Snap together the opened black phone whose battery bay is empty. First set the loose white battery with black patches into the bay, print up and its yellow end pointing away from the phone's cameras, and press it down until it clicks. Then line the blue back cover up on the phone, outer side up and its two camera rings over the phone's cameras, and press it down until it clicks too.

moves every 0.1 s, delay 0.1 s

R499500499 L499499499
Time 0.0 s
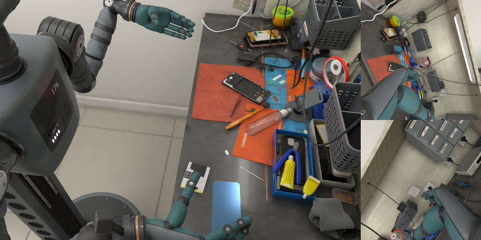C551 R519629310571493571571509430096t515488623i521606624m504606625r487607622l472604602e415670279 L498627441549485414417464458096t515512623i521394624m504394625r487393622l472396602e425671431

Lm500502500
L499500500i498500500m500519499r500511501l500502501
Li496500500m500544485r500542494l502524507
Li495500500m502556462r502564467l506554496
Lm502542456r503552448l507562468
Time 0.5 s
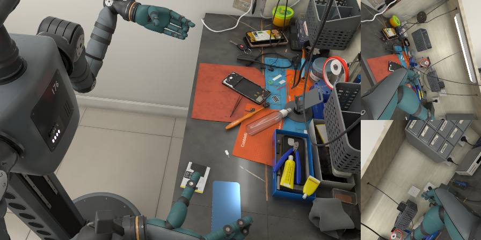C551 R519629310571493571571509430096t515488623i521606624m504606625r487607622l472604602e415670279 L498627441549485414417464458086t515512623i518395624m504426618r487421620l473410608e425671431

Li498500500m502519468r502525456l504539454
Ll502512462
Lm500501493
Li500501500m500500495r500499495l501500494
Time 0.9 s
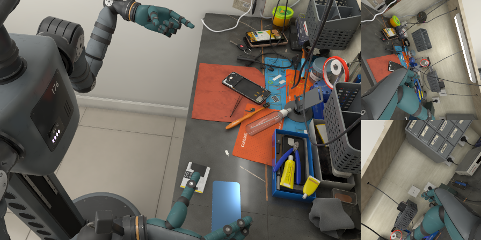C551 R519629310571493571571509430096t515488623i521606624m504606625r487607622l472604602e415670279 L498627442549485414417464458071t515512623i516395624m506457579r490461571l478461563e425671431

L500503492503502499500t500494501i499506501l500500498
L503510481507506498500t500489501i499511501l500500499
L506517469512510497500t500488501
L509523459517514496500t500494500i500507500
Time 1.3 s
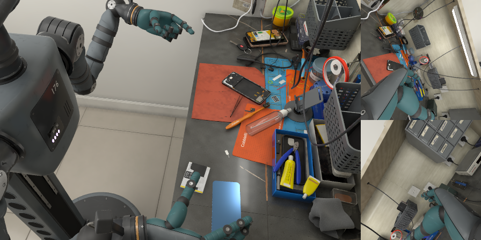C551 R519629310571493571571509430096t515488623i521606624m504606625r487607622l472604602e415670279 L499630436544491411413469461059t515504624i515404625m506456574r490460567l479461560e425671430

L510526453518515495500t499495500i500504500
L510526451518515495500t500490501i501511501m500500499r500500498l500500499
L510526451519515496500t500498500i500502500m501500500r500500499l501500500
L510526451519515496500i500499500m500500501
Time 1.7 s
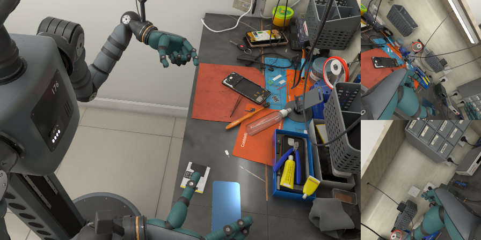C551 R519629310571493571571509430096t515488623i521606624m504606625r487607622l472604602e415670279 L503643415522514403404485476045t515495625i515413626m506456574r490460566l478461559e426674424

L509526451518515496500m500500501l500500501e509503491
L509527451518515495500t500501500e511503492
L510528451519515495500e512502494
L510528452519514496500e514502495
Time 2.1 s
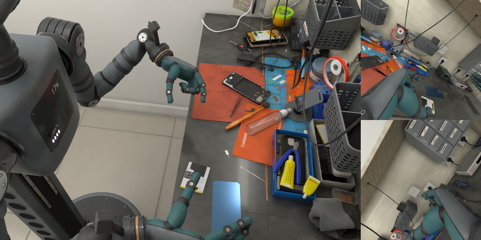C551 R519629310571493570571509430096t515488623i521606624m504606625r487607622l472604602e415670279 L507656393501540408400496497049t515497624i515409625m506456575r490460566l478461560e430675421

L509528452518514496500
L509530453518514496500
L509531456517513495500
L508530459515512496500
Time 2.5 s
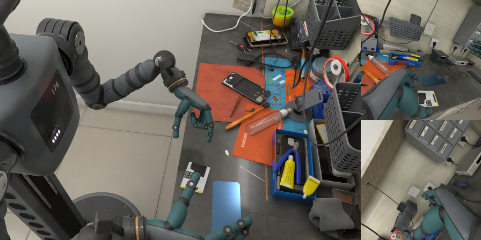C551 R519629310571493570571509430096t515488623i521606624m504606625r487607622l472604602e415670279 L511670372486563424402500519049t515497625i515409625m506456575r490460566l478461560e437676418

L506526466513510497500
L504522476510507497500
L502514487506503498500
L501505495502501499500e503499502
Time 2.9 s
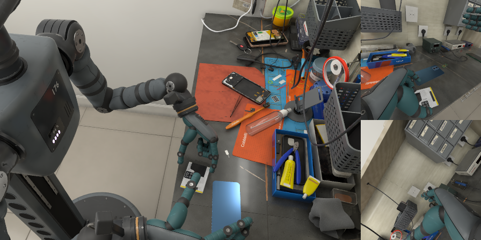C551 R519629310571493570571509430096t515488623i521606624m504606625r487607622l472604602e415670279 L513681359479576439405500533049t515497625i515409625m506456575r490460566l478461560e444676415

R499499501 L500501500
hold
hold
hold
hold
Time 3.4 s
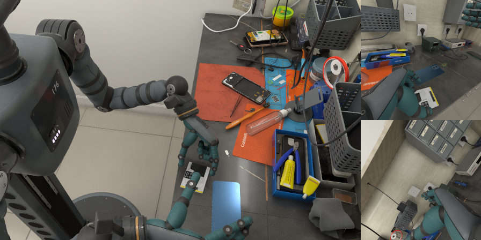C551 R519629310571493571571509430096t515488623i521606624m504606625r487607622l472604602e415670279 L513682359479577439406500533049t515497625i515409625m506456575r490460566l478461560e444675415

L499499501
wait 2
L499502500
L498511499
L497520498
L498518499500499500500
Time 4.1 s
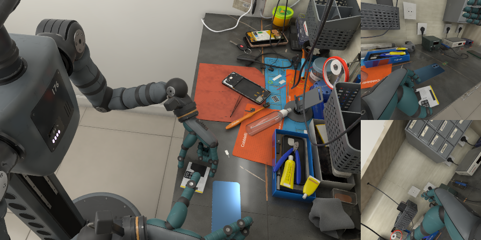C551 R519629310571493571571509430096t515488623i521606624m504606625r487607622l472604602e415670279 L513685359479577439406500533049t515497625i515409625m506456575r490460566l478461560e443676415

L499513500
L499508500
L499505500
L499504500
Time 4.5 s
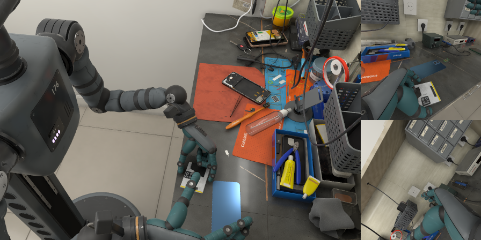C551 R519629310571493571571509430096t515488623i521606624m504606625r487607622l472604602e415670279 L513691358480577439405500532049t515497625i515409625m506456575r490460566l478461560e440676415

L499503500
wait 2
Lt499496500i500505500
L499500500
Li500505500
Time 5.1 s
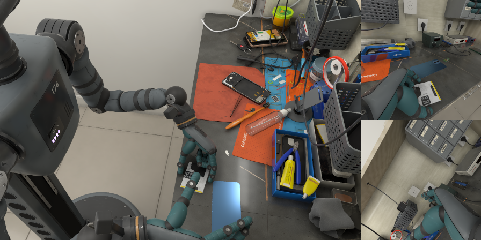C551 R519629310571493571571509430096t515488623i521606624m504606625r487607622l472604602e415670279 L513691358480577439405500532048t516496625i515411625m506456575r490460566l478461560e440676415

Lt499496500i500506500
Lt499496500
Lt499496500i500505500
Lt499496500i500505500
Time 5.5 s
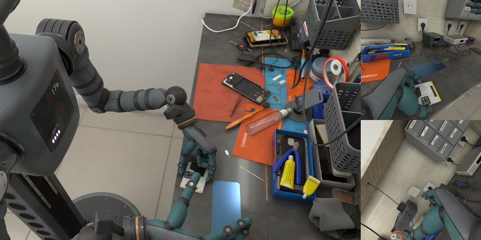C551 R519629310571493571571509430096t515488623i521606624m504606625r487607622l472604602e415670279 L513691358480577439405500532041t516493625i515417625m506456575r490460566l478461560e440676415

Lt499496500i500505500
Li499500500
Lt499500500i500501500
Lt499493500i500508500m500500498r500500499l501500499
Lt499494500m500500497r500500498l501500497
Lt499493500m500500497r500500497
Lt499492499i500508499m500500497
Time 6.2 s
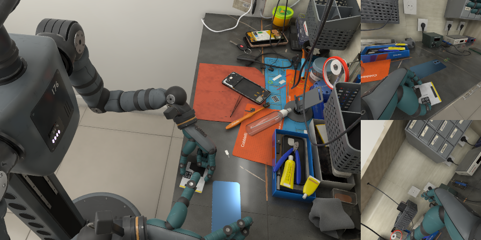C551 R519629310571493571571509430096t515488623i521606624m504606625r487607622l472604602e415670279 L513691358480577439405500532035t516489625i515421626m506456572r490460564l479461558e440676415

Lt499490499i500509499m500500497r500499498l500499498
Lt499489499i500510499m500500497r500499498
Lt499490499i500511498m500500497r500499498l500499498
Lt500489499i501512498r500499498l500499498
Lt500487498i501513497m500500498r500499498
L499499501t499486498i501514497r500499498l500500498
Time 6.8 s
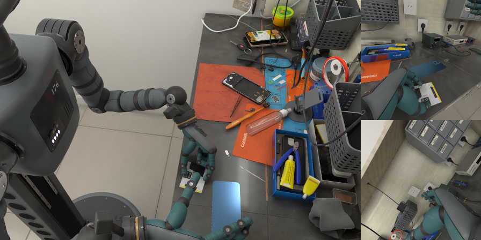C551 R519629310571493571571509430096t515488623i521606624m504606625r487607622l472604602e415670279 L513691358480577439405501532029t516485625i515425625m506456568r490459561l478460555e440676415

L499496501t499485498i501515497m500499498r500500498
L499492500t500484497i501517496r500500498l500500498
L499490500t501482497i502518496m500499498
L499490500
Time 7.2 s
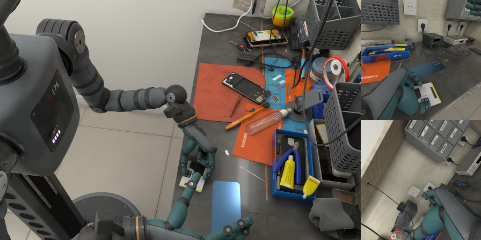C551 R519629310571493571571509430096t515488623i521606624m504606625r487607622l472604602e415670279 L513689358480577439405500532030t515485625i515425625m506455566r490458558l478460553e441676415

L500489501t501480497i502520496m500500498r500499498l501499499
L500489501
L499491500
hold
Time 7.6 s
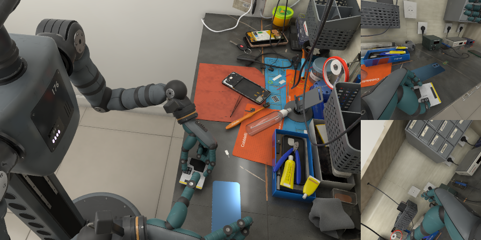C551 R519629310571493571571509430096t515488623i521606624m504606625r487607622l472604602e415670279 L513685358480577439405500532030t515485625i515425625m506455564r490457557l479459551e442676415

hold
hold
L505490510499497500500
L511480521499492500500
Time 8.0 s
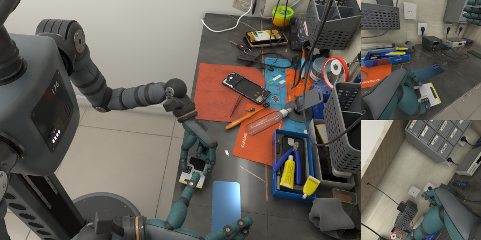C551 R519629310571493571571509430096t515488623i521606624m504606625r487607622l472604602e415670279 L513684358480577439405500532030t515485625i514426626m506455563r490457556l479458551e443676415

L517477534500487500500
L522477543500483500500e511496508
L525481548500481500500e511496508
L527485550500481500500e510495510
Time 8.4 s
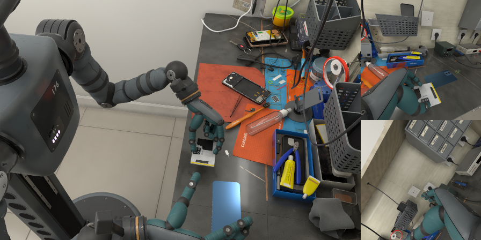C551 R519629310571493571571509430096t515488623i521606624m504606625r487607622l472604602e415670279 L521675372491576436401500514030t515485625i514426626m506455563r490457556l479458551e446674419

L527490551500481500500
L527493550500481500500
L527496551501480500500
L527498551501480500500
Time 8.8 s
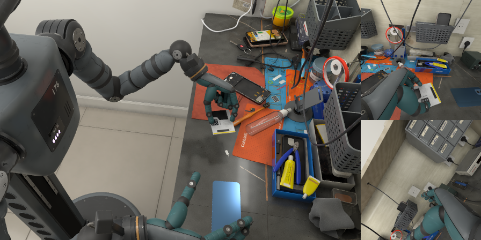C551 R519629310571493571571509430096t515488623i521606624m504606625r487607622l472604602e415670279 L534670394510576436401500484030t515485625i514426626m506455563r490457556l479458551e450672424

L527501550500480500500
L527503549500480500500
L527505549501480500500
L527508549501480500500
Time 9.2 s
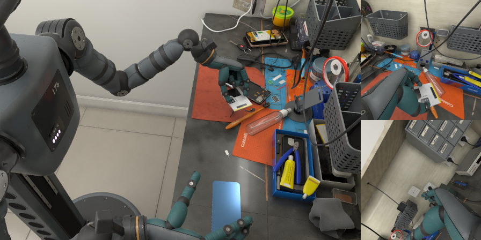C551 R519629310571493571571509430096t515488623i521606624m504606625r487607622l472604602e415670279 L548670417528576442410499456030t515485625i514426626m506455563r490457556l479458551e455669427

L525511546501481500500
L522513540501483499500
L517513530501486499500
L511512520501490500500
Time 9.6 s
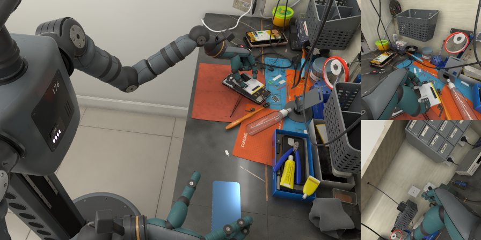C551 R519629310571493571571509430096t515488623i521606624m504606625r487607622l472604602e415670279 L560675438543577452426499432030t515485625i514426626m506455563r490457556l479458551e461666427

L505507510
L501502502
hold
hold
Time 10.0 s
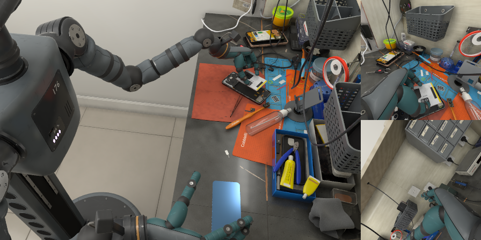C551 R519629310571493571571509430096t515488623i521606624m504606625r487607622l472604602e415670279 L563679444547577456433499426030t515485625i514426626m506455563r490457556l479458551e464665427

L499499499
hold
hold
L499498498
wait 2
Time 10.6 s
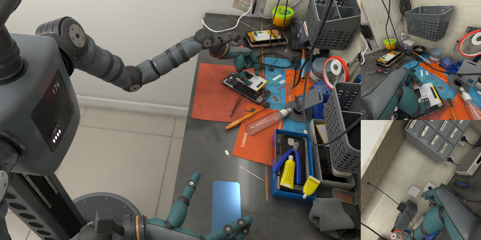C551 R519629310571493571571509430096t515488623i521606624m504606625r487607622l472604602e415670279 L563679443547577457433499426030t515485625i514426626m506455563r490457556l479458551e464665427

hold
L498508500500499499500
L497517500
L497519500
L498515500
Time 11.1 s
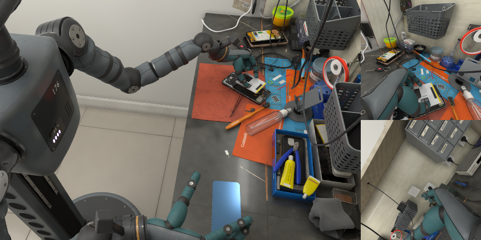C551 R519629310571493571571509430096t515488623i521606624m504606625r487607622l472604602e415670279 L563683444548577457433500426030t515485625i514426626m506455563r490457556l479458551e462666426

L499509500
hold
hold
hold
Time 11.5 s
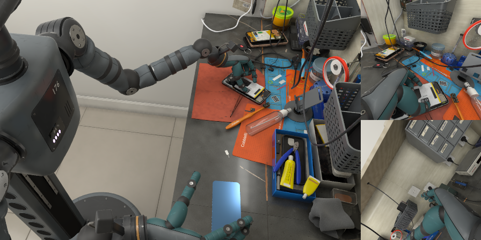C551 R519629310571493571571509430096t515488623i521606624m504606625r487607622l472604602e415670279 L563687444548577457433500426030t515485625i514426626m506455563r490457556l479458551e461667425

L498500499
L498501499501500500500
L499502500
L499502500
L499501499
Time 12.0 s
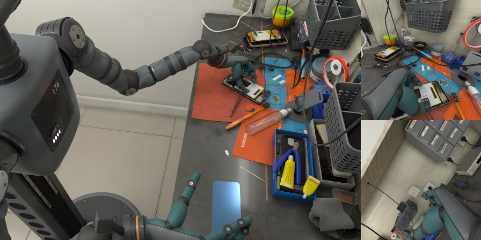C551 R519629310571493571571509430096t515488623i521606624m504606625r487607622l472604602e415670279 L563688444548577458433500426030t515485625i514426626m506455563r490457556l479458551e461667425

L499502499
L499503500
L499504500500501500500
L499506500
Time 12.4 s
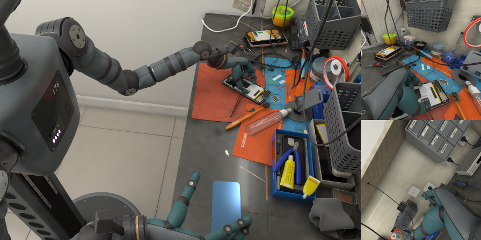C551 R519628310571493571571509430096t515488623i521606624m504606625r487607622l472604602e415670279 L563689444548577457433501426030t515486625i514426626m506455563r490457556l479458551e461667425

L499509499500501501500
L499511499
L499513499500501502500
R500500501 L499515498500501502500
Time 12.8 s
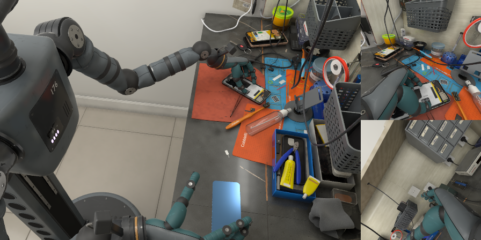C551 R518628310571493571571509430096t515488623i521606624m504606625r487607622l472604602e415670279 L563689444548576457432501427030t517486625i515427625m506455563r490457556l479458551e461667425

L499516498500501502500
hold
hold
hold
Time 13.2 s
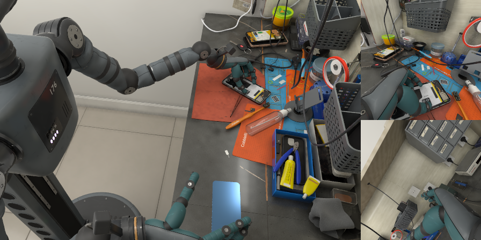C551 R518628310571493571571509430096t515488623i521606624m504606625r487607622l472604602e416670279 L563689444548576457431502427031t519487625i515427625m506455563r490457556l479458551e461667426

hold
hold
L499516497
hold
L498512497
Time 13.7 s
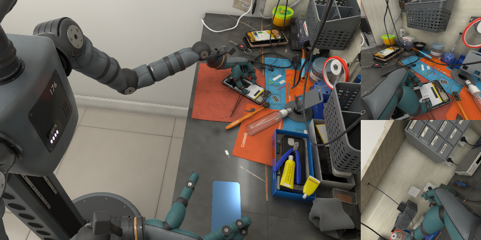C551 R518628310571493571571509430096t515488623i521606624m504606625r487607622l472604602e416670279 L563690444549576457432502427031t519487625i515427625m506455563r490457556l479458551e461667426

L499507497499499503500
L499503497
L499499497
L499497498
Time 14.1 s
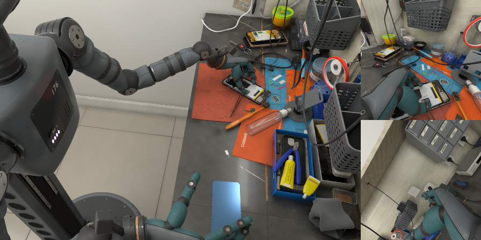C551 R519629310571493571571509430096t515488623i521606624m504606625r487607622l472604602e416670279 L563689444548577458432501426030t517487625i515427625m506455563r490457556l479458551e461667425

L499496498
L498495499
hold
hold
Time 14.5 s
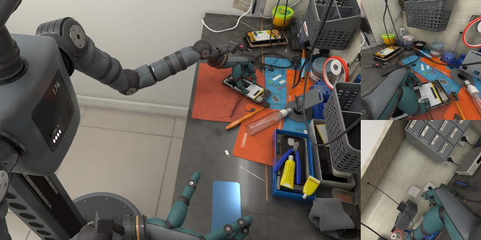C551 R519629311571493571571509430096t515488623i521606624m504606625r487607622l472604602e415670279 L563688444547577457432500427030t515486625i514426626m506455563r490457556l479458551e461667425

L499499500
R499500499
L499500499
L499501499
